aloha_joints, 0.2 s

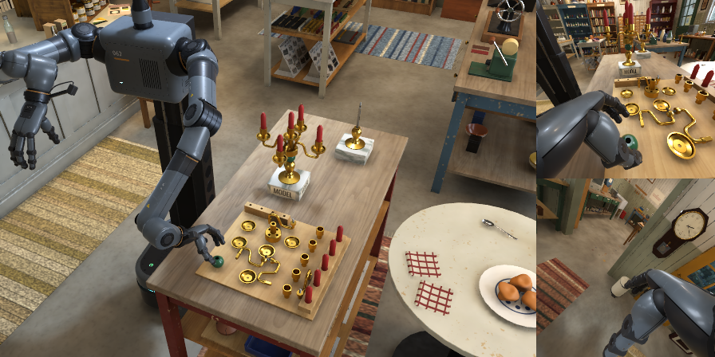R joints 79 44 -46 90 -123 92 -128, 606 -26 426, 0 0 -100, 100 0 0, 96, tips 17 -13 122, 29 106 123, 6 107 125, -18 107 121. L joints 72 42 -111 57 106 -96 -138, 510 421 79, -6 53 -84, 99 10 0, 62, tips 17 -7 124, 27 -86 125, 6 -86 125, -13 -40 67. Torso joints 793. Base. Camera 1432 896 1205, -74 -24 -63, -31 95 0
[1.259, 0.738, -1.941, 1.003, 1.843, -1.676, -2.404, 0.65, 0.017, -0.007, 0.124, 0.027, -0.086, 0.125, 0.006, -0.086, 0.125, -0.013, -0.040, 0.067, 1.373, 0.775, -0.803, 1.565, -2.155, 1.611, -2.229, 1.00, 0.017, -0.013, 0.122, 0.029, 0.106, 0.123, 0.006, 0.107, 0.125, -0.018, 0.107, 0.121, 0.793, 0.000, 0.000, 0.000]

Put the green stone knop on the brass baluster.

[1.250, 0.725, -1.942, 0.991, 1.832, -1.671, -2.405, 0.65, 0.018, -0.007, 0.124, 0.027, -0.086, 0.125, 0.006, -0.086, 0.125, -0.013, -0.040, 0.067, 1.372, 0.776, -0.803, 1.567, -2.154, 1.611, -2.228, 1.00, 0.017, -0.013, 0.122, 0.029, 0.106, 0.124, 0.006, 0.107, 0.125, -0.018, 0.107, 0.121, 0.793, 0.000, 0.000, -0.001]
